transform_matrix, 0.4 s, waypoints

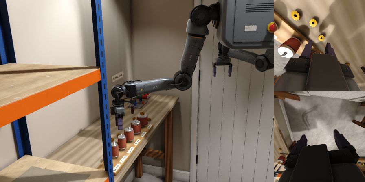R 535 8 256, 0 0 -100, 0 -100 0, 94. L 30 689 75, -1 1 -100, 93 38 0, 47. Base. Camera -1302 432 668, 96 10 -27, 10 -99 -4
right matrix: 1.000 0.000 0.001 0.535 0.000 -1.000 0.001 0.008 0.001 -0.001 -1.000 0.256; gripper: 0.094
left matrix: -0.375 0.927 -0.010 0.030 0.927 0.375 0.015 0.689 0.017 -0.004 -1.000 0.075; gripper: 0.047
base: 0.000 0.000 0.000

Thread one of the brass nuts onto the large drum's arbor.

right matrix: 1.000 0.000 0.000 0.535 0.000 -1.000 0.000 0.008 0.000 0.000 -1.000 0.256
left matrix: -0.328 0.945 -0.001 0.037 0.945 0.328 -0.004 0.694 -0.003 -0.002 -1.000 0.061
